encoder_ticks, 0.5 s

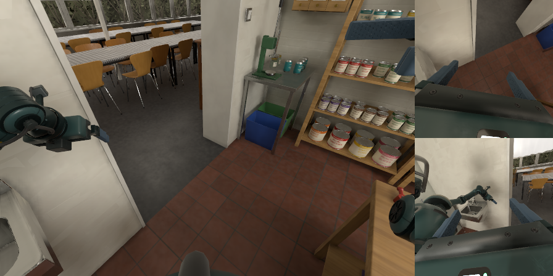R joints 46 35 24 129 -64 89 0, 310 -199 611, 27 96 -7, 96 -27 5, 110. L joints 46 57 -32 118 -132 93 49, 512 322 332, 58 10 -81, 17 -98 1, 110. Torso joints 470. Base. Head -3 39. Camera 115 -5 649, 78 -4 -63, -6 -100 0
2575,2446,2326,3513,1318,3061,2044,110,2568,2700,1681,3389,548,3104,2602,110,470,0,0,2048,2011,2490

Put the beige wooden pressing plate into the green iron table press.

2575,2445,2324,3512,1317,3061,2044,110,2568,2699,1680,3387,548,3103,2601,110,470,28,6,2010,2011,2490
